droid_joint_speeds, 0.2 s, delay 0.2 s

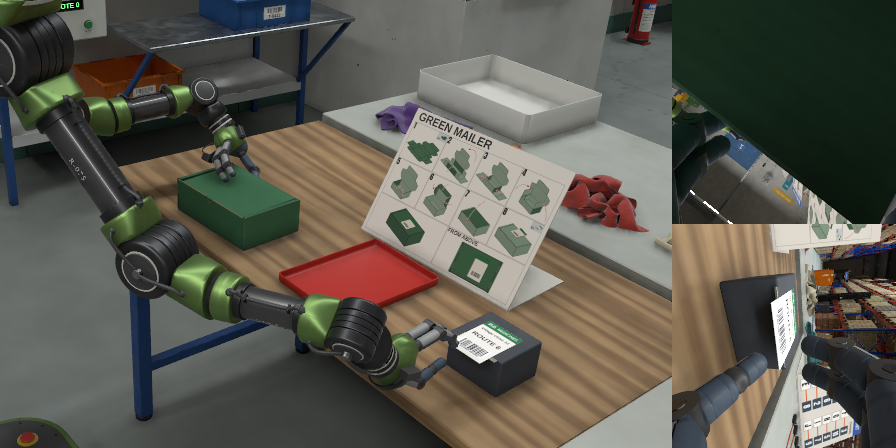R joints 64 34 60 33 -78 -67, 536 -747 877, 97 0 -24, 24 0 97, 25, tips 0 -21 146, 12 21 146, -12 21 146. L joints -1 34 58 41 -71 -148, 669 20 850, -27 -84 -47, 85 3 -53, 80, tips 0 49 146, 12 -48 147, -12 -48 147. Torso joints 564. Base. Camera -437 -1547 1748, 59 66 -46, 77 -64 7

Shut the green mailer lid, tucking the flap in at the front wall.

[-0.10, 0.28, -0.79, 0.47, 0.51, -0.46, 0.96, 0.000, 0.009, -0.003, 0.000, -0.005, -0.003, 0.000, -0.006, -0.003, 0.08, 0.04, 0.25, -0.02, -0.27, 0.13, 0.37, 0.000, 0.000, 0.000, 0.000, -0.007, 0.000, 0.000, 0.000, 0.000, 0.000, 0.000, 0.000, 0.00]
